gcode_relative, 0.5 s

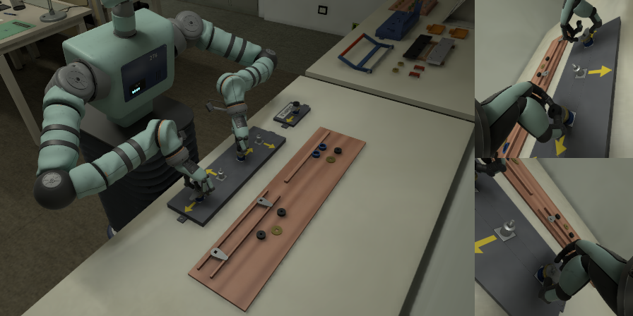R 438 -154 36, -3 -3 -100, 100 7 -3, 20, tips 13 16 91, 14 61 92, 6 37 60. L 438 55 43, 2 -1 -100, -83 56 -2, 10, tips 14 -24 90, 15 -54 92, 5 -38 53. Base. Camera 991 -681 795, -47 60 -65, 81 58 -5

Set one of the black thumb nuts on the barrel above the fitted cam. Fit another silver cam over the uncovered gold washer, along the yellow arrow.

T1 G91 G1 X0.0 Y0.0 Z0.0 A0.0 B0.0 C0.0 S19.0
T1 M100 (thumb) 0.1 1.1 0.0
T2 G91 G1 X-0.1 Y-0.3 Z-0.3 A0.0 B0.0 C0.0 S17.2
T2 M100 (thumb) -0.5 10.7 2.4
T2 M100 (index) -1.8 -13.5 2.8
T2 M100 (middle) 0.0 0.0 1.2
